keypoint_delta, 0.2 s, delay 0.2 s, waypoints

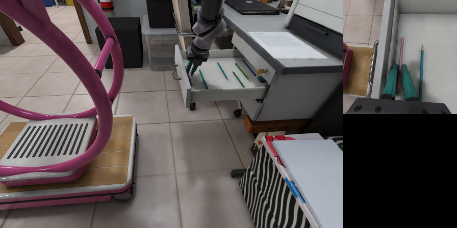R 87 394 694, -15 91 39, 99 12 9, 12. Camera 419, 1 68 73, 100 -1 0

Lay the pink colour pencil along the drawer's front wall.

R500408475486506494566500499
